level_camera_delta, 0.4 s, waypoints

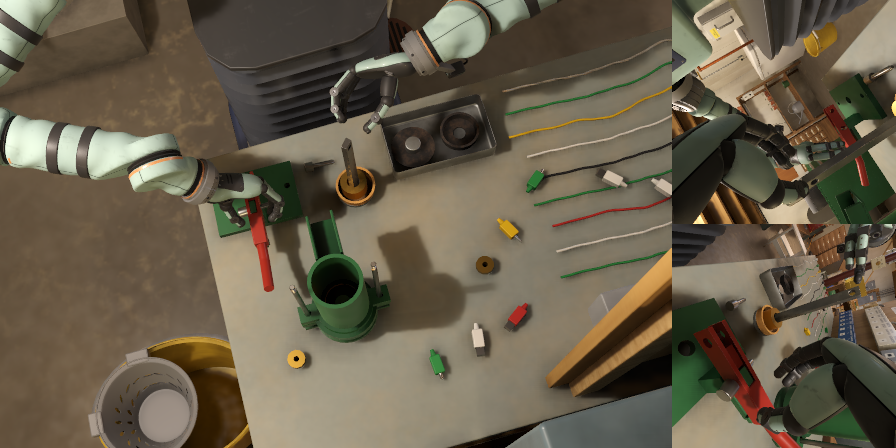R -235 1206 417, 10 94 -34, 97 -1 26, 35, tips 13 16 104, 20 63 105, 5 63 105. L -75 1108 526, -40 34 -85, 90 0 -43, 28, tips 13 -19 104, 20 -59 105, 5 -59 105. Base. Camera 1303, -9 94 32, 100 9 0

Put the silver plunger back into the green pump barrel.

R501501498500500500501t500500500i500500500m500500500 L502501499500500500499t500500500i500500500m500501500 B500500500
